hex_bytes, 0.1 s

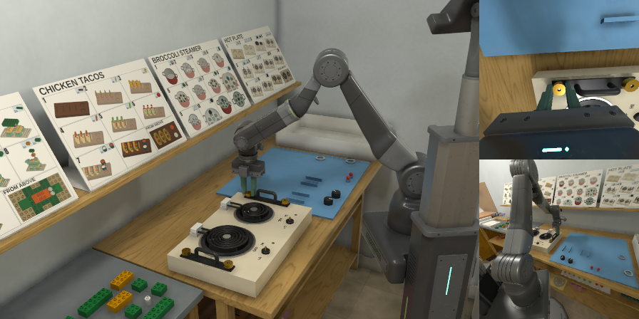R 8 747 1454, 0 100 0, 90 0 -45, 24. Base. Camera 830, -1 39 92, 100 3 0

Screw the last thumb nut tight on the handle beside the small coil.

800800800800800800A71800800800
